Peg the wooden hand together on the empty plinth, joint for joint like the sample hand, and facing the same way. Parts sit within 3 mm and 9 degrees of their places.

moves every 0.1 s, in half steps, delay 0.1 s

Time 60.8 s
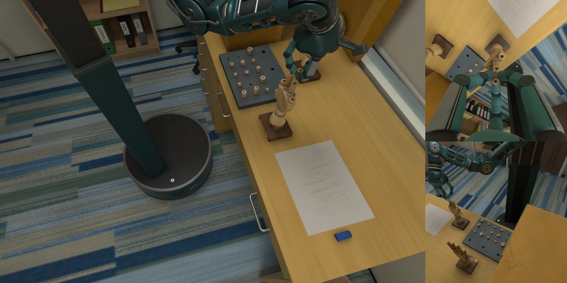C560 R552615368497600509413502451010t500486652i510506652m488507652e490585390

hold
R500502500
R499508499
R499516499
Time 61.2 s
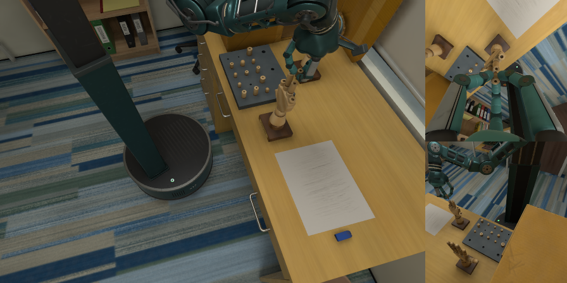C560 R552616368498600508413502451010t500486652i510506652m488507652e489586390

R499520499
R500518500
R499516501
R499516501
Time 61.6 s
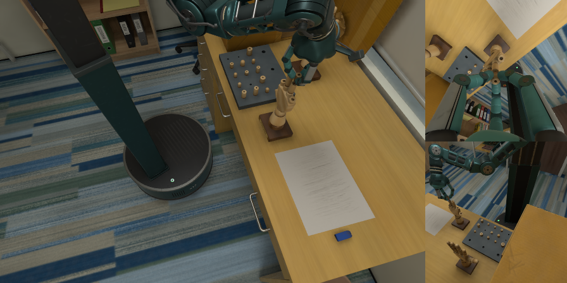C560 R552619368498600508413502451010t500486652i510506652m488507652e489587391

R499514501
R500512503
R501508501
hold
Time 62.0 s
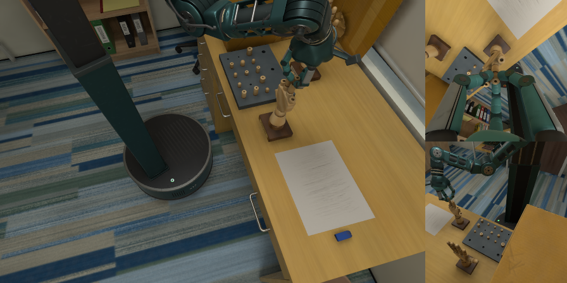C560 R552622368498600508413502451010t500486652i510506652m488507652e488588391

Rt500507497i490494494
Rt500508496i488493493m511494494
Rt500507497i491494495m509495495
R500500500t500502499i497498499m503498499
R500498500t500499500i501500500m499500500
Rt500498500i501501500m499501500
Rt500498500i502501500m498501500
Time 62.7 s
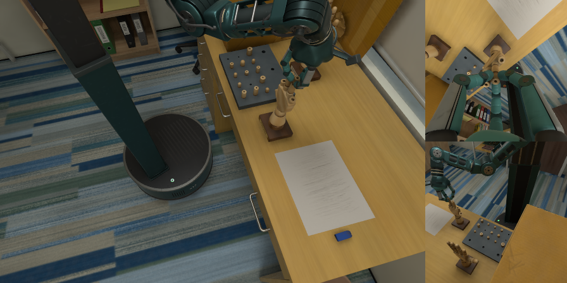C560 R552622368498600508413502451013t500485652i511507653m487508653e488588391

Rt500498500i502501500m498501500
R500498500t500495500i506504500m495503500
R500492500t500492500i509505500m493504500
R500482500
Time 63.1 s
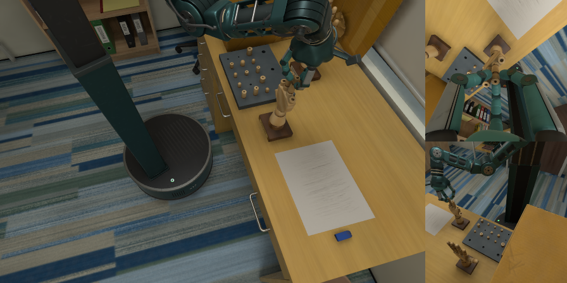C560 R552622368498600508413502451021t500481652i515509653m484510652e488588391

R496462502
R490450507
R470476532500496500500
R449518562497492500500
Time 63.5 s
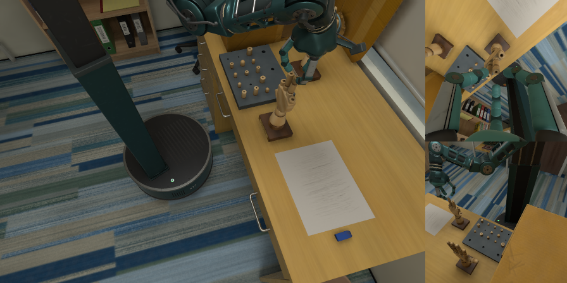C560 R551614369498600508413503451033t500475652i521512653m479512652e489586391

R439556575497488500500
R444572573496488499500
R448582569497486500500
R450586563497486500500
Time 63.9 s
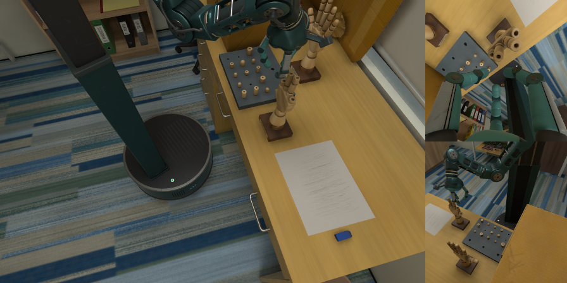C560 R539625383499600505417502444033t500475652i521512653m479512652e479599400

R456590557496486499500
R457594556496486499500
R458594554496486499500
R461596551496488499500
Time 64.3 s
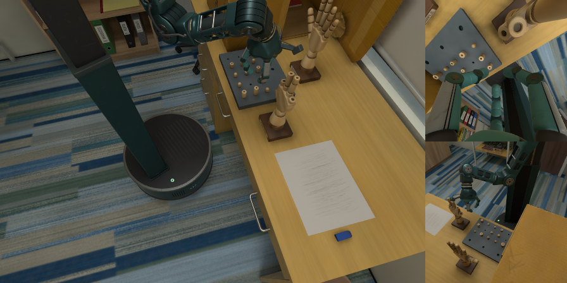C560 R530644395499600502423501436033t500475652i521512653m479512652e465610412

R466598542499490499500
R475594534499490499500
R483578522
R492556512
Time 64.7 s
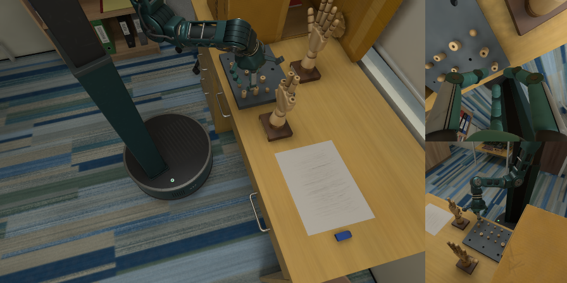C560 R523664403499600500429500430033t500475652i521512653m479512652e454614420

R497528503
hold
hold
hold
R500520500t500504500i495497499m504498500
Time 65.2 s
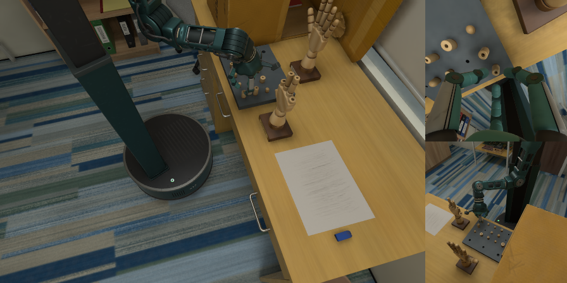C560 R523669404500600500429500430033t500475652i521512653m479512652e451615422

R501538501
R499540501t500504500i495497500m504498500
R500530500499500499500t500504500i496498500m504497500
R500518500t500504500i496498500m504497500
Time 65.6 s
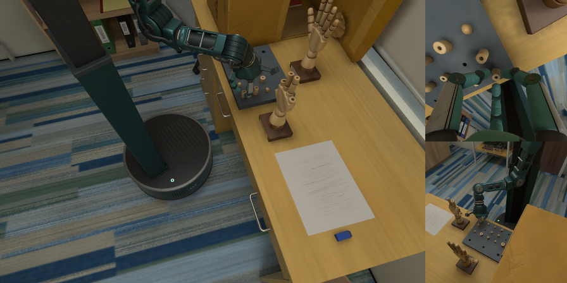C560 R523675404499600500429500430025t500479652i517510652m482510653e451615422

Rt500504500i495497500m504497500
Rt500504500m505497500
Rt500504500i496497500m505497500
Rt500501499i497498498m503498498
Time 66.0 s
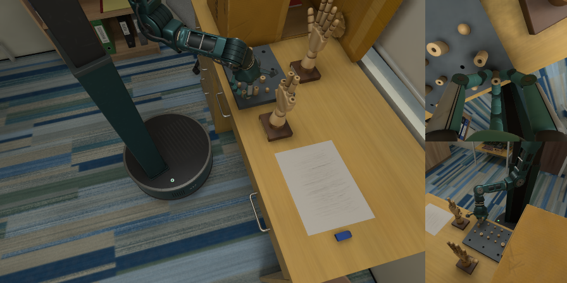C560 R523677404500600499429500430016t500483652i513508653m486508653e451615422

Rt500505497i492495495m508496495
R500498500t500509495i487493492m512493492
R500482500t500511495i486492492m514492492
R500464500i487493493
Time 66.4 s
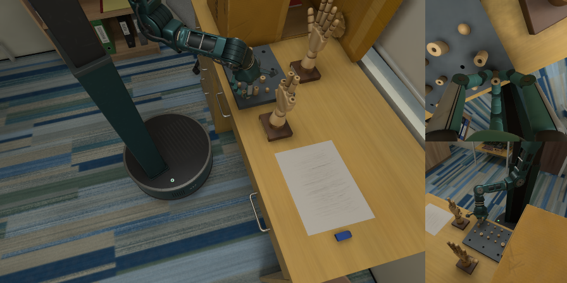C560 R523677404500600499429500430013t500484652i512507652m487507652e451615422

R500454497m513493493
R500450494
R502436483503500500500
R504418472506502503500
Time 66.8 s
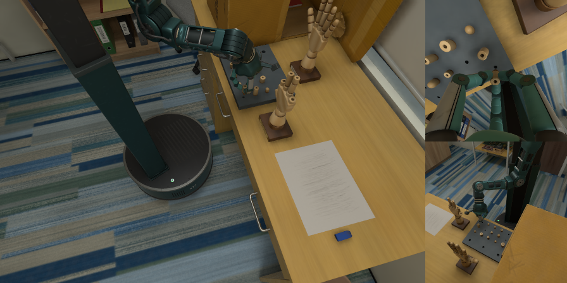C560 R523668404500600499429500430012t500484652i511506652m487507652e451615422

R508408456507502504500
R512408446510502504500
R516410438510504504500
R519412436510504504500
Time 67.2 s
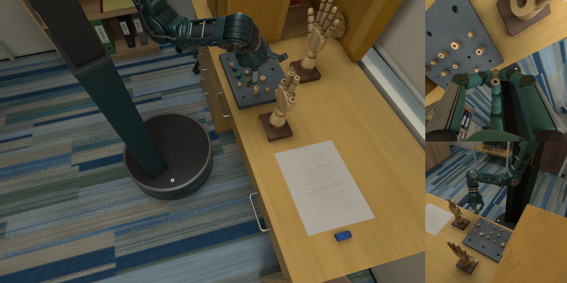C560 R524651396499600504428503431012t500484652i511506652m487507652e458612415

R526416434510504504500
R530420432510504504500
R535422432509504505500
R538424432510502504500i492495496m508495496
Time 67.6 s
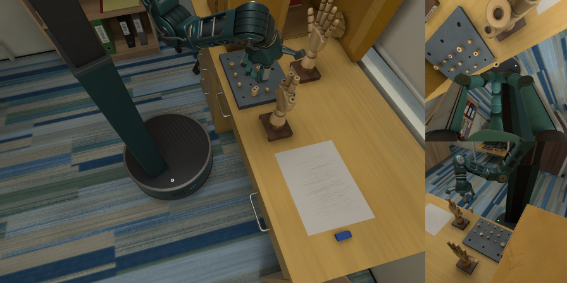C560 R529633383497599512426506433000t500491649i506503649m493504649e471604402

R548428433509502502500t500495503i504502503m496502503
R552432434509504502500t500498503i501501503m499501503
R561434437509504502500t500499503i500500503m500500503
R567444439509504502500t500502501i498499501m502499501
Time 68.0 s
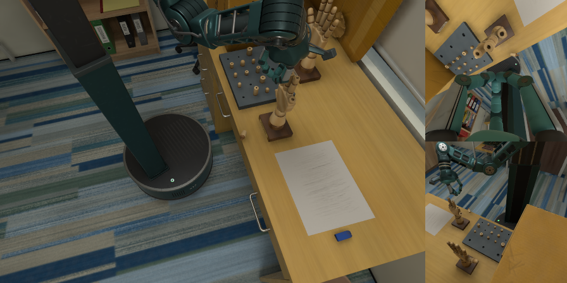C560 R538618369495598519424508435004t500488651i508504651m491505651e483589387

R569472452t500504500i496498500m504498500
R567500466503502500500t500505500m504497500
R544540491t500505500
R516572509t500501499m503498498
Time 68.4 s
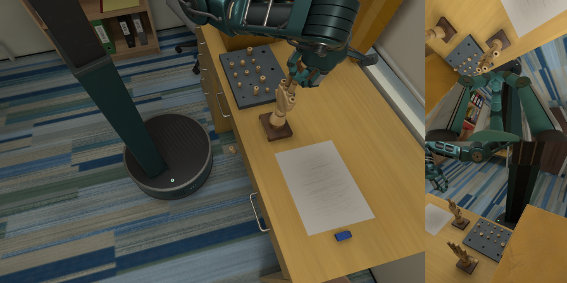C560 R552611359493597524423510437000t500491653i507504653m493504654e494568378

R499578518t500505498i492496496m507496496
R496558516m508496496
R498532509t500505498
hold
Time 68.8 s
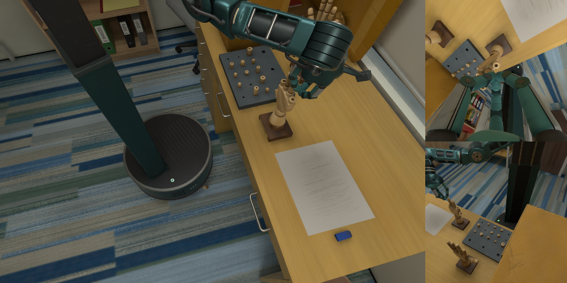C560 R554624361494597524423510438000t500492653i506504654m493504654e494570379

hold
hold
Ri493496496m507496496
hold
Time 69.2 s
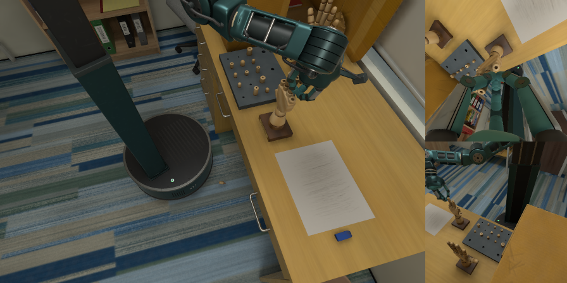C560 R554626361494597524423510438000t500492653i506504654m493504654e493572380

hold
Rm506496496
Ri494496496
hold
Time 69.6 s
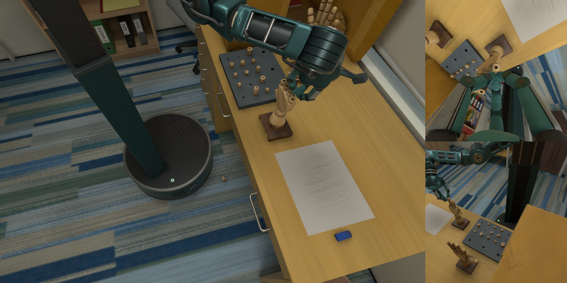C560 R554626361494597524423510438000t500492653i506504654m493504654e493572380

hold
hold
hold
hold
